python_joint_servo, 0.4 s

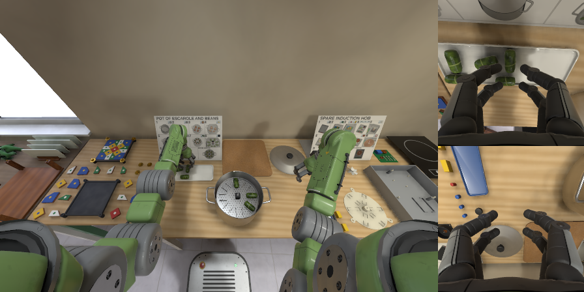R joints 30 -13 79 45 121 146 1, 454 -412 202, 0 0 -100, 0 100 0, 43, tips 18 -30 146, 18 30 146, -18 30 146, -18 -30 146. L joints 0 25 44 17 145 109 -124, 604 199 78, -8 0 -100, 2 -100 0, 30, tips 18 23 147, 18 -23 147, -18 -22 146, -18 23 147. Torso joints 844. Base. Head 0 49. Camera 111 -1 827, 65 0 -76, 0 -100 0
right.servo_j([0.523, -0.219, 1.388, 0.787, 2.119, 2.552, 0.023])
right.gripper.move(0.043)
right.move_thumb(0.018, -0.030, 0.146)
right.move_index(0.018, 0.030, 0.146)
right.move_middle(-0.018, 0.030, 0.146)
right.move_ring(-0.018, -0.030, 0.146)
left.servo_j([0.006, 0.428, 0.772, 0.292, 2.534, 1.904, -2.166])
left.gripper.move(0.030)
left.move_thumb(0.018, 0.023, 0.147)
left.move_index(0.018, -0.023, 0.147)
left.move_middle(-0.018, -0.022, 0.146)
left.move_ring(-0.018, 0.023, 0.147)
torso.move(0.844)
base.move(0.000, 0.000, 0.000)
head.move(0.001, 0.861)

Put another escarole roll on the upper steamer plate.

right.servo_j([0.524, -0.221, 1.390, 0.788, 2.118, 2.553, 0.022])
right.gripper.move(0.044)
left.servo_j([-0.002, 0.519, 0.592, 0.292, 2.588, 1.770, -2.102])
left.move_thumb(0.018, 0.022, 0.147)
head.move(-0.002, 0.861)
